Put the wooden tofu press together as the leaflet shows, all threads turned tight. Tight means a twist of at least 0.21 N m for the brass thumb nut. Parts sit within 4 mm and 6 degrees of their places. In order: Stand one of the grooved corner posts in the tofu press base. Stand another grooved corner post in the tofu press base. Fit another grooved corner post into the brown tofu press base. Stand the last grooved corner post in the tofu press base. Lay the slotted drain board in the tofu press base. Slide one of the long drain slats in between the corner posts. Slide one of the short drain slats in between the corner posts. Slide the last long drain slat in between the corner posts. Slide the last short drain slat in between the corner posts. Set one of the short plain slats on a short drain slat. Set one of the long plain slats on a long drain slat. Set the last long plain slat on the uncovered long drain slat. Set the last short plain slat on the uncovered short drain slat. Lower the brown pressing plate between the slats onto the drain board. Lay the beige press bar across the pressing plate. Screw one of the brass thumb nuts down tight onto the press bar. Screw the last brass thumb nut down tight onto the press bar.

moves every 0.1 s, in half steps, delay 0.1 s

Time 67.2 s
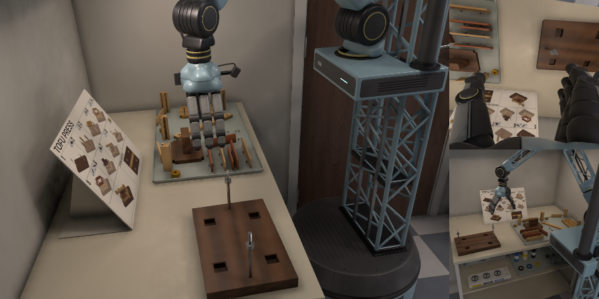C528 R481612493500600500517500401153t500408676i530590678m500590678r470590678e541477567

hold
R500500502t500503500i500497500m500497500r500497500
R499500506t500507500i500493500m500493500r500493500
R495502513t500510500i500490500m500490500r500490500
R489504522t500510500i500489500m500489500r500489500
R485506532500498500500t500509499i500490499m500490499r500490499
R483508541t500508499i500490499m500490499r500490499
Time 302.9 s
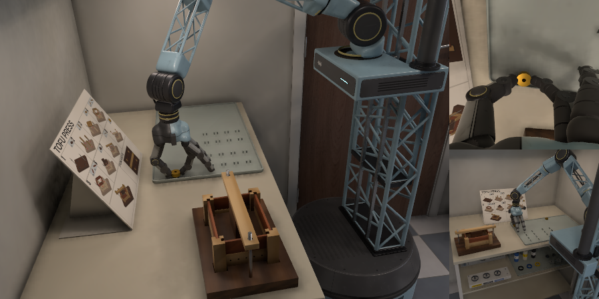C528 R454664525500600500597500524024t500475675i530608669m500522677r470608669e502516595

R514440485500494500500i500492505r500492504
R528432465500488498500i500493504r500491504
R542432446500484498500i500496502r500493504
R553436434500482500500e521468480
R556442430500480500500i500498500e520470476
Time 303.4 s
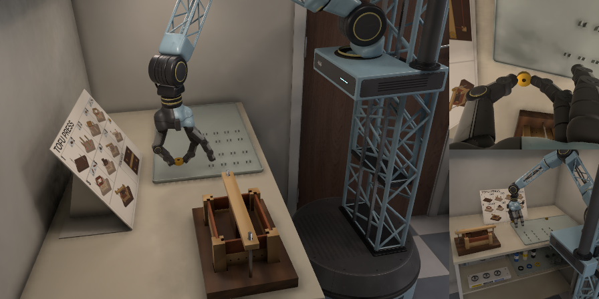C528 R460648516500600500594500533024t500475675i530599675m500522677r470597675e508506593

R558448431500478500500e519476469
R559452427500478500500i500497501r500499500
R561454425500478498500
R561454425500478498500
R562458423500478500500
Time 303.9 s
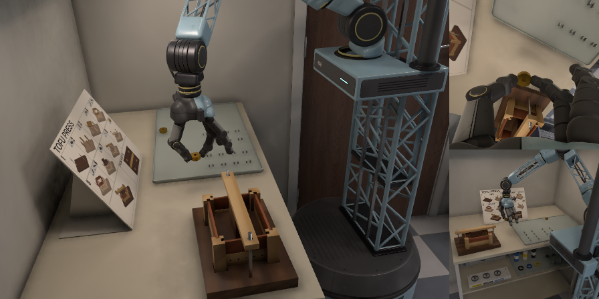C528 R476634497500600500586500551024t500475675i530596676m500522677r470594676e513500584

R562460423498478500500
R561458425500478498500
R556456430500478498500
R550458437500482500500
R539464453498486500500
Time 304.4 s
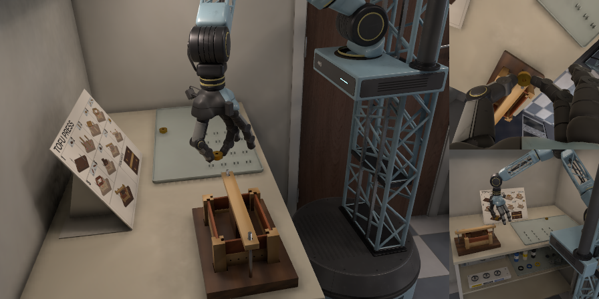C528 R492623477500600501574499568024t500475675i530595676m500522677r470594676e518497574

R525476469498490500500
R514490483500494500500
R506498491
R502502498
R500502502
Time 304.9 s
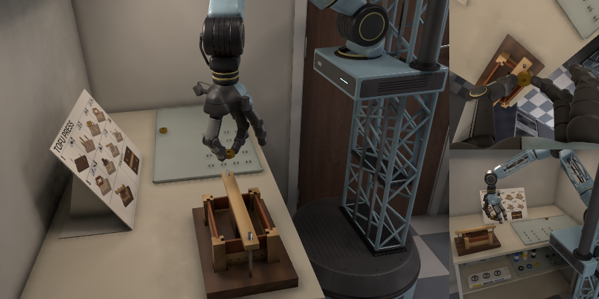C528 R497619470500600501569500572024t500475675i530595676m500522677r470594676e519496571

hold
hold
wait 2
R498510502
R495520505
R494530507502500498500
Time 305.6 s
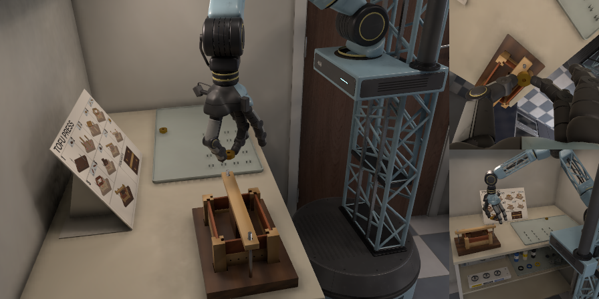C528 R497621471500600500569500572024t500475675i530595676m500522677r470594676e518498571

R494534507
R497532503
R500526500
R500520500
R500518500
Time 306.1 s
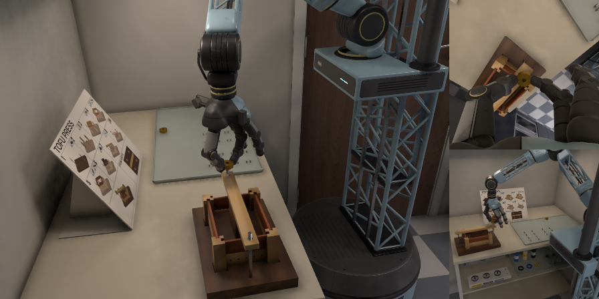C528 R496629472501600501569498572024t500475675i530595676m500522677r470594676e516502569

R500514502
R500512500
hold
R500502500
hold
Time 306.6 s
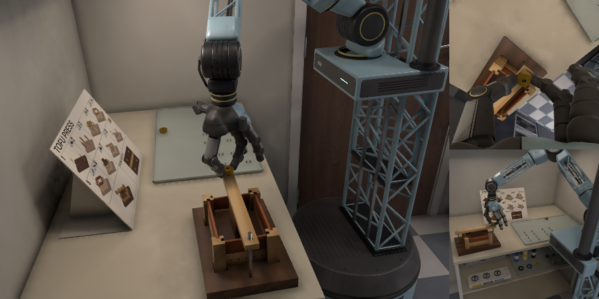C528 R496632472501600501569499572024t500475675i530595676m500522677r470594676e515503568

hold
R500502500500518500500
R500502500500542500500
R500500500502566500500e516486485
R500500500502584500500
R498500500500594500500
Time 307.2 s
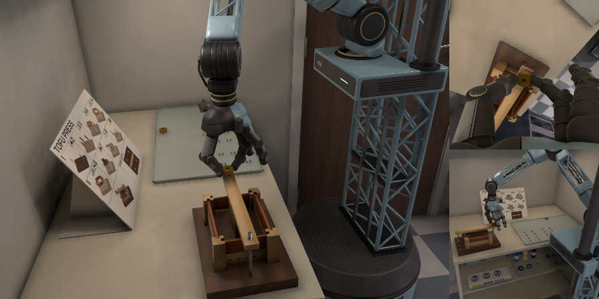C528 R496632472501600502590498543024t500475675i530595676m500522677r470594676e518500565

R500500500500596500500
R500500500500594500500
R498500500500592500500
R500500500500592500500
R500500500500594500500
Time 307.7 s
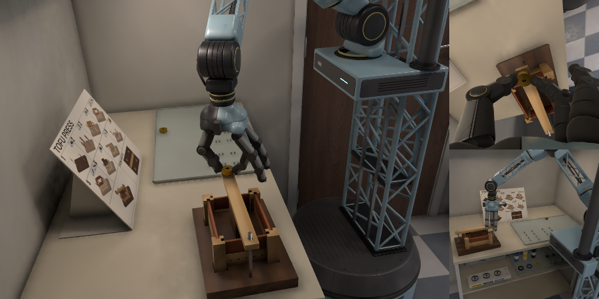C528 R496632472502600500591498459024t500475675i530595676m500522677r470594676e527493559

R500500500500594500500
R500500500500594500500
R500500500500594500500
R500500500500594500500
R500500500500592500500
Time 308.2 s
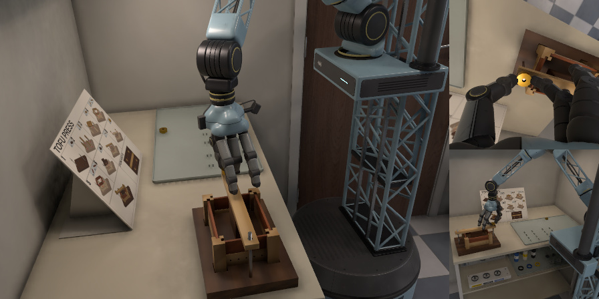C528 R495632472502600499526498403024t500475675i530595676m500522677r470594676e536488551

R500500500500592500500
R500500500500594500500
R500500500500594500500
R500500500500594500500
R500500500500594500500
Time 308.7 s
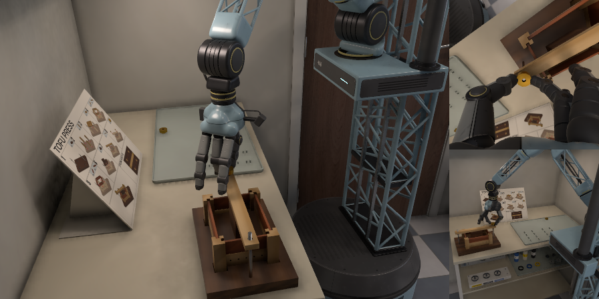C528 R495632472500600498443498418024t500475675i530595676m500522677r470594676e545485544

R500500500500594500500
R500500500500592500500
R500500500500592500500
R500500500502594500500
R500500500502594500500
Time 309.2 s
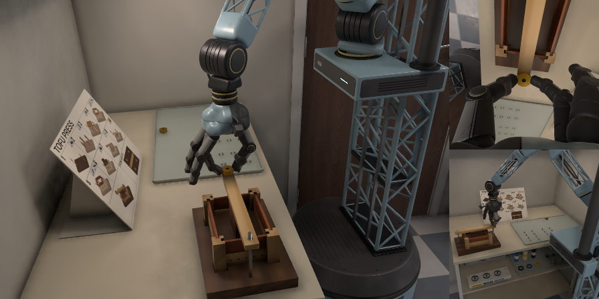C528 R496632472499600498400499491024t500475675i530595676m500522677r470594676e555484535

R500500500500594500500
R500500500500592500500
R500500500500592500500
R500500500500594500500
R500500500500594500500
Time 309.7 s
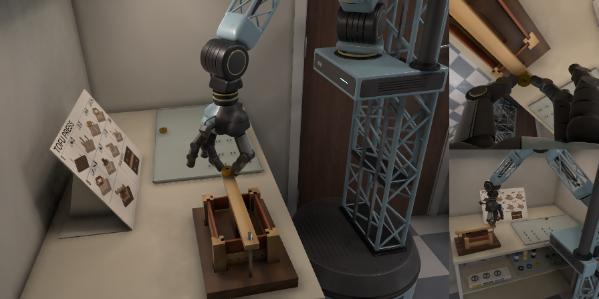C528 R496632472498600500429499570024t500475675i530595676m500522677r470594676e564485526

R500500500500594500500
R500500500502594500500
R500500500502594500500
R500500500500590500500
R500500500500574500500
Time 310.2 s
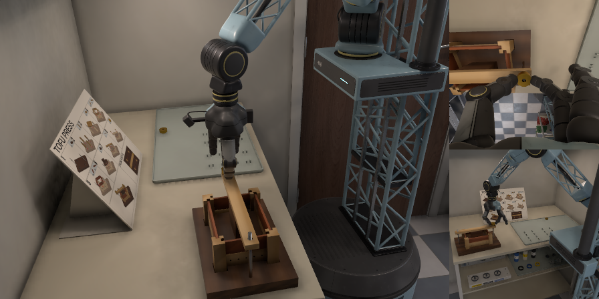C528 R496632472499600502508498600024t500475675i530595676m500522677r470594676e573489517

R500500500500552500500
R500500500500528500500
hold
hold
Rt500513496i500499500m500478492
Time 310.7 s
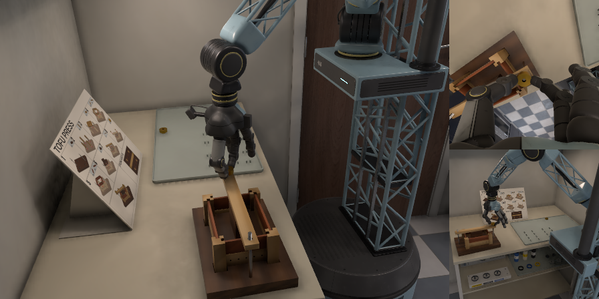C528 R496632472500600502541498591024t500475675i530595676m500522677r470594676e575490515

R500498500t500505499i500499500m500492498
Rt500499500i500501500m500500501
R500498500500498500500i500501500m500501500
R500500500500482500500t500499499
R500500500500460500500m500500499
R500500502498436500500t500497500m500502499
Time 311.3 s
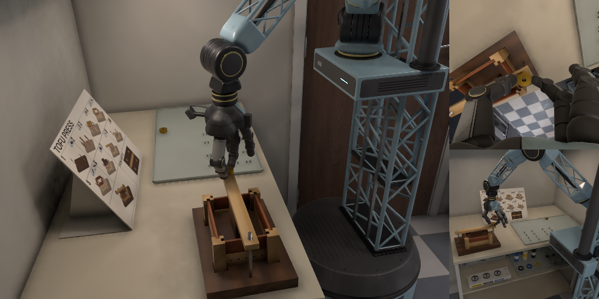C528 R496632472500600502532498595028t500473675i530596676m500525678r470594676e574489516

R497498503498416500500t500494500i500509495m500505499r500510495
R498498502498408500500t500493501i500517491m500506500r500519489
R500498500500408500500t500495501i500517490r500520488
R500500500500408500500t500498501i500516489m500502501r500519487
R500500502500406498500i500512491r500513490
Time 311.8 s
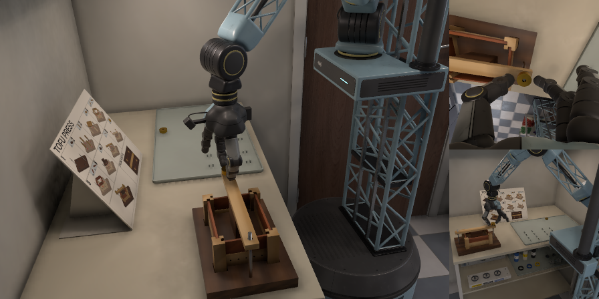C528 R496631472499600501455499589041t500467676i530611667m500531678r470612666e566486524

R500498502500406498500i500511491
R500498500498408498500r500505496
R500500500498408500500
R498500502500408500500i500502498
R500500500500408498500
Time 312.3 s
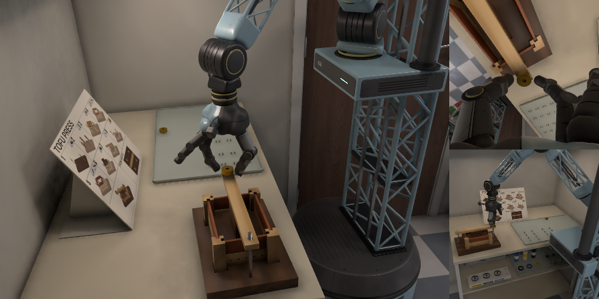C528 R495631472499600500403499523041t500467676i530624658m500531678r470624657e557484533

R500498500500408498500
R500500502500408500500
R500500500500408500500
R502500498500408500500
R500500500500408500500
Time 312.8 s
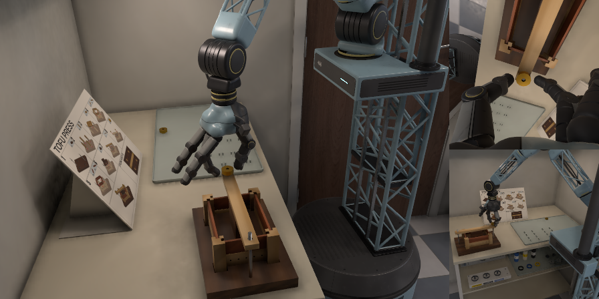C528 R495631472500600500419500441041t500467676i530624657m500531678r470624657e548485540

R500500502500408500500
R500500502500408498500
R502500500500408498500
R500498500500408500500
R500498500500408500500
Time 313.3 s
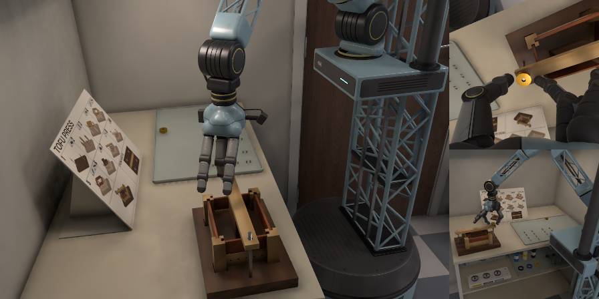C528 R496631472500600500493500400041t500467676i530624657m500531678r470624657e539487548

R500500500500408500500
R500502502498408500500
R502500502498408500500
R502498502500408500500
R500500500500408500500e460522532
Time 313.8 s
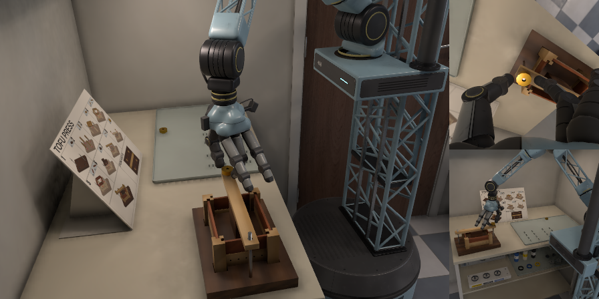C528 R496631472500600500571500430041t500467676i530625657m500531678r470624657e531490556

R500500500500408500500
R500500502500408500500
R502500500500408500500
R500500500500408500500
R500502502500408500500
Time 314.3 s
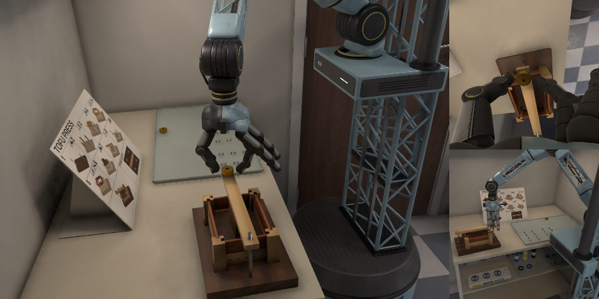C528 R496631472500600500600500508041t500467676i530625657m500531678r470624657e521496564

R500500502500410500500
R502500500500426500500
R500500500500448500500
R500500500500472500500
hold
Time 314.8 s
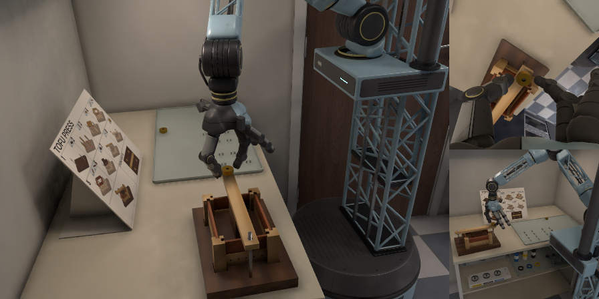C528 R496631472500600500573500568041t500467676i530625657m500531678r470624657e516501569

hold
hold
R500502500t500504500m500496500
R500504500t500508500m500492500
Rt500511500m500489500
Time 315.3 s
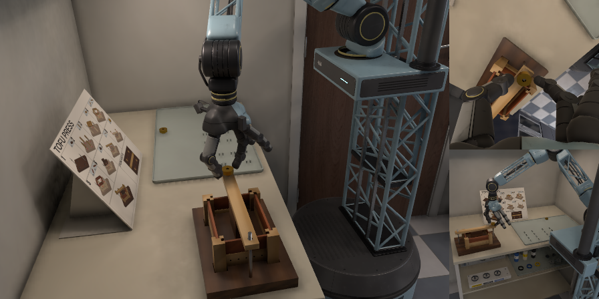C528 R496632472500600500572500569035t500470676i530625657m500528678r470624657e516502568

Rt500502499m500496499
Rt500507498i500496503m500488496r500497503
R500500502500504500500t500513495i500493506m500478491r500493506
R500500500500520500500t500519493i500492506m500471488r500493506
R500498500500540500500i500492506r500492506
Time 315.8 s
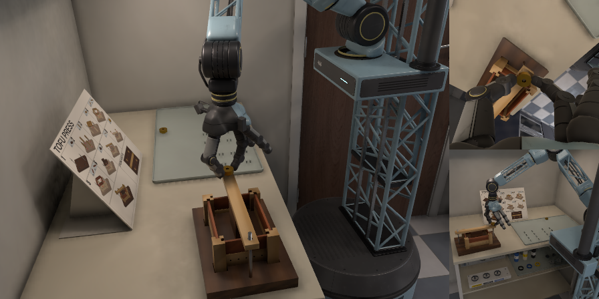C528 R496632472500600500576500564026t500474675i530619661m500523678r470619662e516501568

R500498500500564500500t500519493i500492506m500471488r500492506
R502498500500582500500i500492505r500492506
R500498500500592500500i500492505r500492505
R500498500500594500500i500492505r500492505
R500498500500592500500i500493504m500472488r500492505e528480475
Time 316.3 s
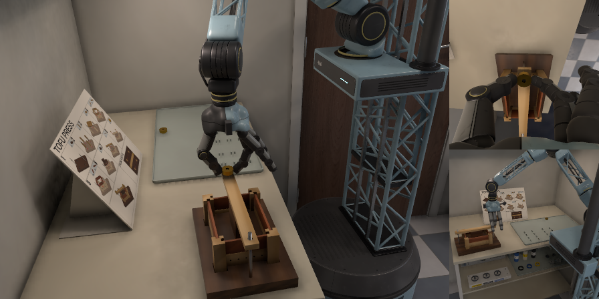C528 R496632472500600500600500496025t500475675i530607669m500523678r470607670e524495562

R500498500500592500500i500493504r500492505
R500498498500594500500i500493504r500493504
R500498498500594500500
R500498498500592500500i500494503
R500498500500592500500
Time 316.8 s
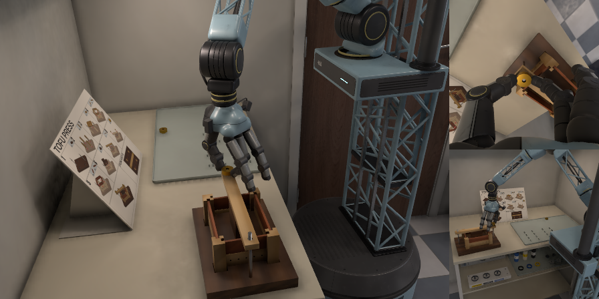C528 R496632472500600500562500421025t500475675i530598674m500523678r470599675e532490554

R500498498500592500500i500496502r500498501
R500498498500592500500
R500498500500592500500
R498498500500594500500
R498498500500594500500
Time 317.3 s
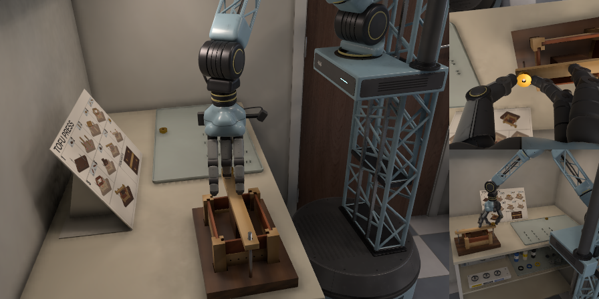C528 R496632472500600500480500402025t500475675i530594676m500523678r470597676e541486547

R498498500500592500500
R498498500500592500500
R498498500500594500500
R500498500500594500500
R498498500500592500500
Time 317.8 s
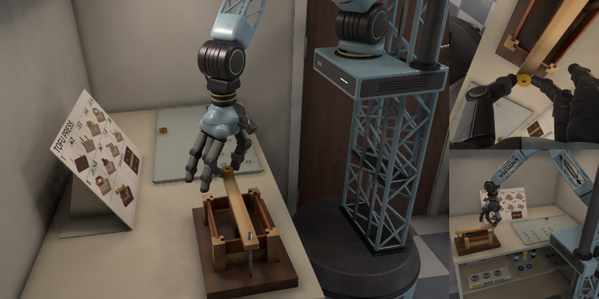C528 R496632472500600500412500452025t500474675i530594676m500522678r470597676e549485539

R498498500500592500500
R500498500502592500500
R500498500502592500500
R500498500500594500500
R500498500500594500500
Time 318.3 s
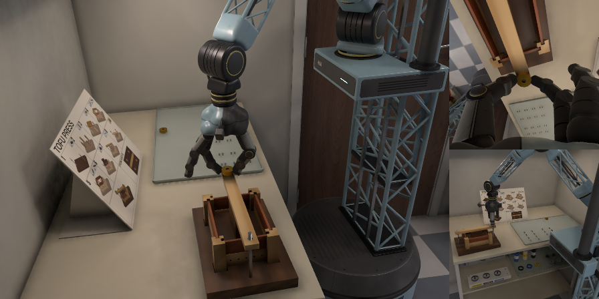C528 R496632472500600500407500536025t500475675i530594676m500523678r470597676e558485531

R500498502500592500500
R500498500500592500500
R500498500500594500500
R500498500500594500500
R500498500500592500500
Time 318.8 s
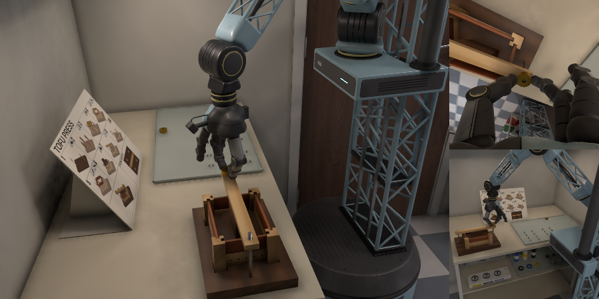C528 R496632472500600500467500594025t500475675i530594676m500523678r470597676e567486523

R500498502500592500500
R500498500500590500500
R500498500500574500500
R500498500500552500500
R500498500500528500500
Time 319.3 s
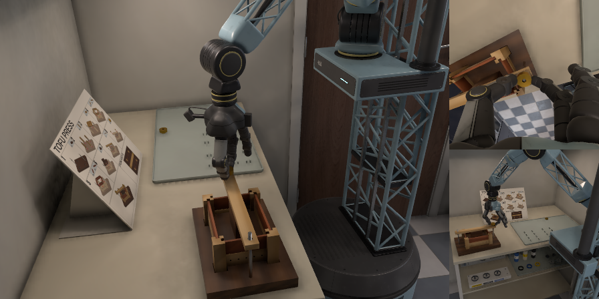C528 R496632472500600500537500593025t500475675i530594676m500523678r470597676e574489516

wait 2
R500496502t500514495m500478492
Rt500505499m500492498
Rt500499500m500501500
R500496500500496500500
R500498502500480500500
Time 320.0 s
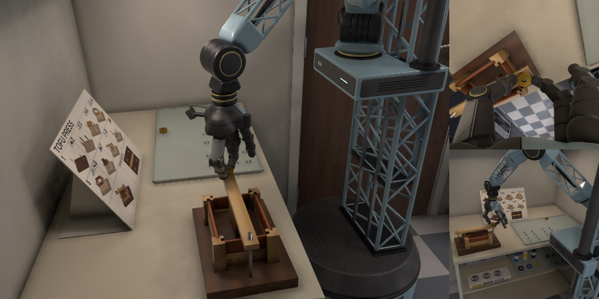C528 R496632472500600500541500591028t500473676i530594676m500525679r470597676e574489516

R500498502500460500500t500499499m500500499
R500500502500436500500t500497500m500502500
R502500500500418500500t500493500i500510495m500505500r500509495
R500500500500408500500t500495500i500519489m500505500r500516490
R500498502500406500500i500520489r500520487
